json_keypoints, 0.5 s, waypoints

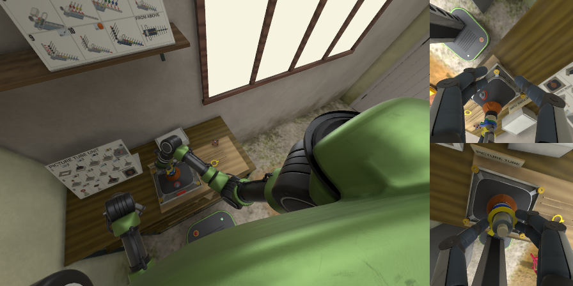R 484 77 1050, 16 4 -99, 35 -93 2, 42, tips 0 -29 145, 12 31 146, -12 30 146. L 349 271 1073, 0 0 -100, 76 65 0, 46, tips 0 31 145, 12 -31 147, -12 -31 146. Base. Camera 94 -29 1820, 47 -23 -85, -43 -90 0
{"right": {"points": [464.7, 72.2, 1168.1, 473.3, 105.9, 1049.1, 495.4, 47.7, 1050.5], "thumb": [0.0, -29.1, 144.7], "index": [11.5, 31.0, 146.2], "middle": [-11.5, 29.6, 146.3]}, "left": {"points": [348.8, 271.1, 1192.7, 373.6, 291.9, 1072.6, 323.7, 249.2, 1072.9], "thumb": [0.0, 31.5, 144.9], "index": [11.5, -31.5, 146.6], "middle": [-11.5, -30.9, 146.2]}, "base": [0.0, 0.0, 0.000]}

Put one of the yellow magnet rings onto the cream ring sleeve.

{"right": {"points": [477.5, 77.2, 1167.4, 478.6, 99.8, 1047.2, 495.4, 55.6, 1048.4], "thumb": [0.0, -19.1, 142.1], "index": [11.5, 22.6, 144.5], "middle": [-11.5, 20.3, 144.4]}, "left": {"points": [349.5, 271.4, 1192.5, 374.4, 291.9, 1072.3, 324.4, 249.2, 1072.7], "thumb": [0.0, 31.5, 144.8], "index": [11.5, -31.4, 146.7], "middle": [-11.5, -31.5, 146.1]}, "base": [0.0, 0.3, 0.000]}
